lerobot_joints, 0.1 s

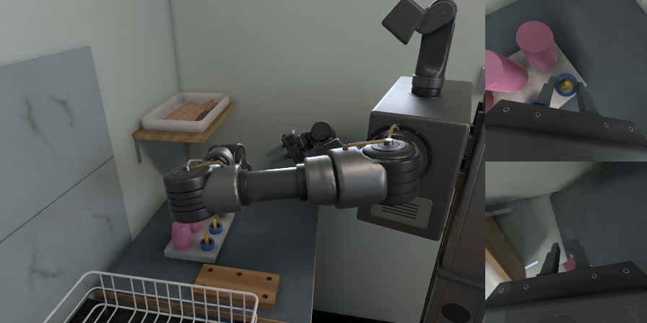R joints 9 -7 -17 137 40 -87 46, 522 -156 977, 82 27 -50, -47 -15 -87, 25. L joints 82 31 -96 112 -58 -34 130, 566 114 899, 49 -28 -83, -50 -86 0, 40. Torso joints 735. Base. Camera -3 888 1531, 48 -76 -44, -86 -52 -3
{"right_j1.pos": 8.9, "right_j2.pos": -7.0, "right_j3.pos": -17.1, "right_j4.pos": 137.2, "right_j5.pos": 40.4, "right_j6.pos": -87.0, "right_j7.pos": 46.1, "right_grip.pos": 23, "left_j1.pos": 82.3, "left_j2.pos": 31.3, "left_j3.pos": -95.7, "left_j4.pos": 111.9, "left_j5.pos": -57.7, "left_j6.pos": -34.5, "left_j7.pos": 130.0, "left_grip.pos": 37, "t1.pos": 734.8, "forward.pos": 0.0, "left.pos": 0.0, "turn_left.pos": 0.0}

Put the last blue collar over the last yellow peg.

{"right_j1.pos": 8.9, "right_j2.pos": -7.1, "right_j3.pos": -17.1, "right_j4.pos": 137.2, "right_j5.pos": 40.5, "right_j6.pos": -87.0, "right_j7.pos": 46.0, "right_grip.pos": 23, "left_j1.pos": 80.7, "left_j2.pos": 31.4, "left_j3.pos": -96.0, "left_j4.pos": 111.2, "left_j5.pos": -56.0, "left_j6.pos": -35.6, "left_j7.pos": 128.1, "left_grip.pos": 33, "t1.pos": 734.8, "forward.pos": 0.1, "left.pos": 0.0, "turn_left.pos": 0.0}
